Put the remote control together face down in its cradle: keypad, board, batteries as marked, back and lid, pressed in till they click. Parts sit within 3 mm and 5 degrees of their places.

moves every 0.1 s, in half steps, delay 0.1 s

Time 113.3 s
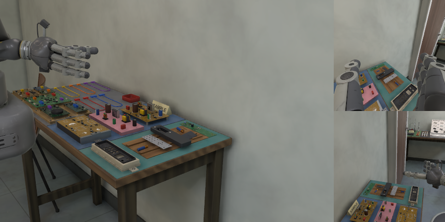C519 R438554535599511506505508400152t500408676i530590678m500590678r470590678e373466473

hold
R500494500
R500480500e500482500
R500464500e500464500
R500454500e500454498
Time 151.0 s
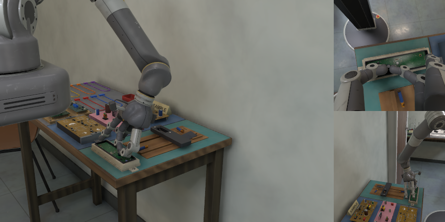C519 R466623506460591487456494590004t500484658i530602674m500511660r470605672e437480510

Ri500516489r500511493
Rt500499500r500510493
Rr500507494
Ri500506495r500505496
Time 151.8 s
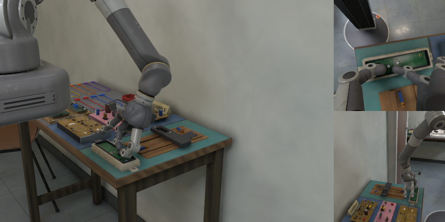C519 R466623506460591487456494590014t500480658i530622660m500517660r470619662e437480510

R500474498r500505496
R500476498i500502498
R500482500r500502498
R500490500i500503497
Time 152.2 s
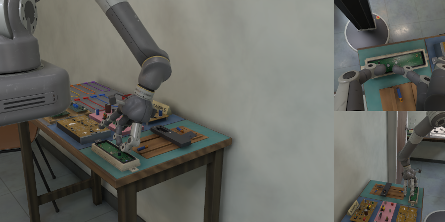C519 R466618506460591487456493590014t500480658i530623659m500517660r470623658e435476508

R500496500
hold
hold
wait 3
R503500505505498497500e489498502
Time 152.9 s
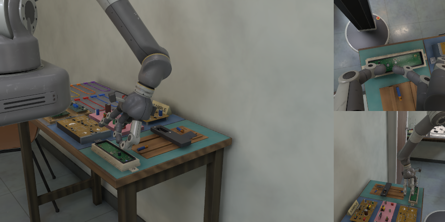C519 R466617506460591487456494590014t500480658i530622659m500517660r470624657e435475508

R506498509510498492500
R511498515517496485500
R516498522525494478500
R523496529533492470500
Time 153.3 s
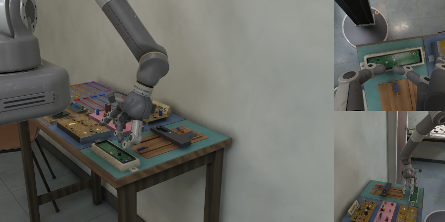C519 R467617508466594493454489588014t500480658i530622659m500517660r470624657e433473508

R527496536536490464500e468468485
R532502543532488462500e462484494
R539506551526484460500e456504503
R540510553518482461500
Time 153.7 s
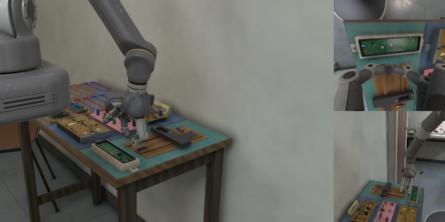C519 R474617517489598515444481581014t500480658i530622659m500517660r470624657e426467505

R537512550511484466500
R529510540507488475500
R521508527504492482500
R511504515
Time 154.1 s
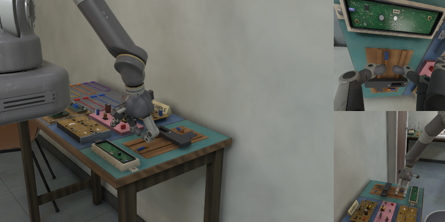C519 R482619528510596525431489572014t500480658i530622659m500517660r470624657e417472508

hold
hold
hold
hold
hold
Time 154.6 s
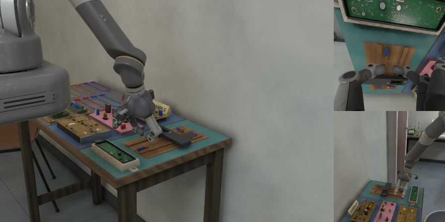C519 R484619529514596525429491570014t500480658i530622659m500517660r470624657e415474508

hold
R496506497493500503500
R495512495486500507500e514504503
R495520493479498512500e506524509
R494528489473498515500e503542515
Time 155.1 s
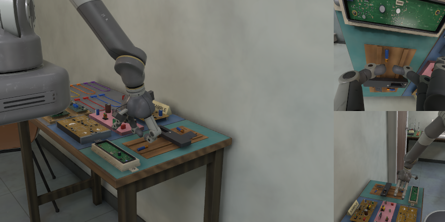C519 R483621529511597521430493571014t500480658i530622659m500517660r470624657e417474508

R496530489473500515500e507544516
R500524492480502510500
R499518494489500506500
R498512498495500503500t500504500i500502498m500497500
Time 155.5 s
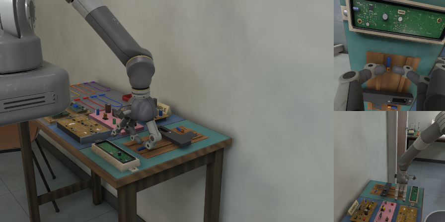C519 R482626527502600504430499571014t500480658i530622659m500517660r470624657e418483511

Rt500505500m500495500
Rm500495500
Rt500504500i500503497m500495500
Rt500503500m500495500
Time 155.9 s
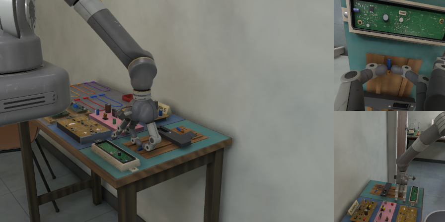C519 R482628526500600500430500571006t500484657i530621660m500513660r470624657e418485512

Rt500503501m500495500
Rt500499500m500498499
Rt500501498i500502498m500495496r500497503
Rt500503497i500497502m500493495r500493506
